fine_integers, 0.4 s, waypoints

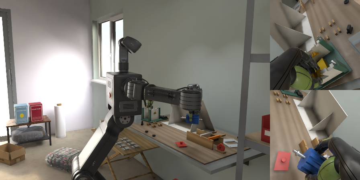R 416 -145 200, 1 1 -100, 57 82 1, 53, tips 15 14 124, 24 81 125, 6 82 125, -10 43 56, -22 42 51. L 380 582 132, 2 11 -99, -42 91 9, 15, tips 15 -31 125, 21 -60 126, 4 -61 125, -12 -55 122, -28 -56 109. Base. Camera -303 -1373 571, 28 95 -14, 96 -28 0
41602,-14503,20013,9385,29953,216,5261,1456,1391,12421,2354,8147,12535,636,8157,12526,-1045,4274,5620,-2199,4159,5099,37987,58159,13233,-6569,30213,1545,1457,1503,-3080,12494,2071,-6013,12596,389,-6060,12538,-1235,-5510,12158,-2766,-5624,10909,0,0,0

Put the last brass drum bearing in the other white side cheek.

41596,-14491,20088,9381,29946,205,3792,1875,5692,11014,2176,5936,12139,548,5843,11903,-1067,4302,5611,-2161,4161,5096,37896,58222,12800,-6560,30209,1548,1051,1529,-3396,12378,2063,-5835,12549,408,-6004,12506,-1237,-5505,12160,-2758,-5620,10911,5,-17,-3
